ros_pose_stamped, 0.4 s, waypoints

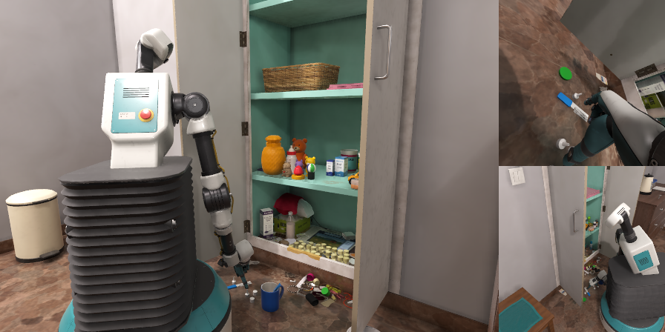R 304 -346 63, 2 -20 -98, 97 26 -4, 71, tips 15 -12 123, 15 105 124, 6 43 74, -10 40 66, -21 39 59. Camera -1030 -253 860, 98 -10 -19, -11 -99 -2
pose: {position: {x: 0.3037, y: -0.3455, z: 0.0627}, orientation: {x: 0.605, y: 0.790, z: -0.074, w: 0.068}}
gripper: {position: 0.0714}
thumb: {thumb_x: 0.0148, thumb_y: -0.0120, thumb_z: 0.1230}
index: {index_x: 0.0148, index_y: 0.1055, index_z: 0.1237}
middle: {middle_x: 0.0064, middle_y: 0.0432, middle_z: 0.0740}
ring: {ring_x: -0.0095, ring_y: 0.0403, ring_z: 0.0655}
little: {little_x: -0.0212, little_y: 0.0392, little_z: 0.0593}

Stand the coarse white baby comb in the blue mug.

pose: {position: {x: 0.3046, y: -0.3446, z: 0.0457}, orientation: {x: 0.600, y: 0.790, z: -0.123, w: 0.037}}
thumb: {thumb_x: 0.0148, thumb_y: -0.0117, thumb_z: 0.1237}
index: {index_x: 0.0148, index_y: 0.1055, index_z: 0.1236}
middle: {middle_x: 0.0064, middle_y: 0.0432, middle_z: 0.0741}
ring: {ring_x: -0.0096, ring_y: 0.0401, ring_z: 0.0647}
little: {little_x: -0.0210, little_y: 0.0393, little_z: 0.0594}
